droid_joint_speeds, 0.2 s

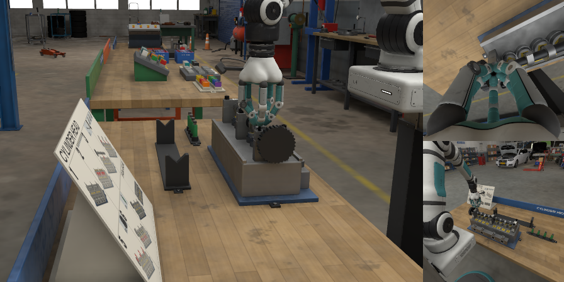R joints -22 23 112 0 46 -169, 515 182 203, 0 0 -100, -98 -18 0, 9, tips 0 -12 146, 12 -4 146, 8 10 146, -8 11 146, -12 -4 146. Torso joints 733. Base. Camera 825 1316 466, -16 -95 -26, -99 17 1

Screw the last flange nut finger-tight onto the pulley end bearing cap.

[-0.01, 0.05, 0.03, -0.01, -0.09, 0.01, 1.00, 0.000, 0.000, 0.000, 0.000, 0.000, 0.000, 0.000, 0.000, 0.000, -0.007, -0.002, 0.005, 0.003, -0.005, -0.001, 0.000, 0.000, 0.000, 0.00]
